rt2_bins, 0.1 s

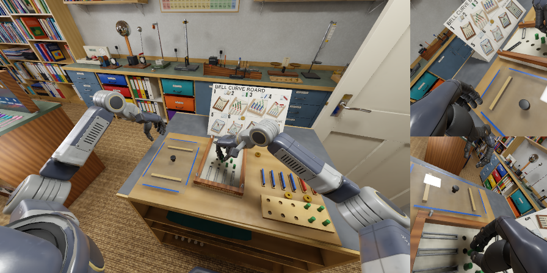R 529 28 99, 2 5 -100, 56 83 5, 2, tips 15 38 124, 24 54 125, 6 56 125, -10 43 56, -22 42 51. L 551 334 151, 0 0 -100, -91 42 0, 39, tips 15 -20 124, 21 -74 125, 4 -74 125, -12 -74 122, -28 -76 109. Base. Camera 117 19 564, 74 16 -65, 21 -98 0

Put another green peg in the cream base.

0 129 130 123 128 128 128 255 128 128 128 128 128 128 128 128 128 128 128 128 128 128 128 128 128 128 128 128 128 150 128 128 128 128 128 128 128 128 128 128 128 128 128 128 128 128 128 128
